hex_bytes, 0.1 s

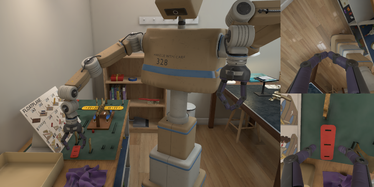R -355 626 992, 0 100 0, 99 0 14, 55, tips 0 -36 146, 0 36 146. L 310 275 684, 0 100 0, -85 0 52, 0, tips 0 9 145, 0 -5 146. Base. Camera 667, 0 31 95, 100 1 0

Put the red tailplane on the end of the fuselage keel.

7FE80483F800800800A4D800800800800800800800800800800800800FF9800800800800800800800800800
